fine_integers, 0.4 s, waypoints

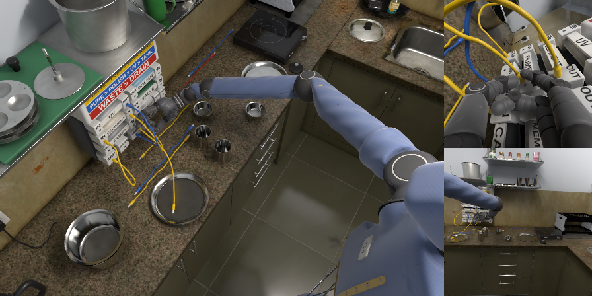R 1039 -459 192, 61 77 -22, 49 -14 86, 0, tips 0 -8 170, 15 13 177, -15 -25 119. Base. Camera 414 370 1502, 17 -53 -83, -95 -30 0
103853,-45944,19183,12985,19777,18931,0,0,-801,16988,1517,1308,17666,-1517,-2540,11927,0,0,0

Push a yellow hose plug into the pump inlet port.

104035,-46145,19268,12989,19680,18877,0,0,698,16023,1517,-912,16709,-1517,-2534,11950,1,-1,-1
